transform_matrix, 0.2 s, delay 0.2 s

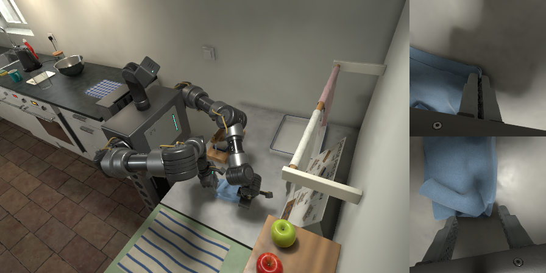R 378 -15 75, 18 15 -97, 38 -92 -7, 55. L 524 -6 24, -23 14 -96, 10 -98 -17, 3. Base. Camera 829 -580 1026, -47 58 -66, 84 52 -14
right matrix: 0.906 0.382 0.184 0.378 0.358 -0.922 0.148 -0.015 0.226 -0.068 -0.972 0.075; gripper: 0.055
left matrix: 0.967 0.104 -0.233 0.524 0.141 -0.979 0.144 -0.006 -0.214 -0.172 -0.962 0.024; gripper: 0.003
base: 0.000 0.000 0.000

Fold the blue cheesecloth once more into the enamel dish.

right matrix: 0.754 0.632 0.179 0.380 0.606 -0.774 0.182 0.006 0.254 -0.029 -0.967 0.079; gripper: 0.063
left matrix: 0.967 0.104 -0.234 0.524 0.141 -0.979 0.145 -0.006 -0.214 -0.173 -0.961 0.024; gripper: 0.000
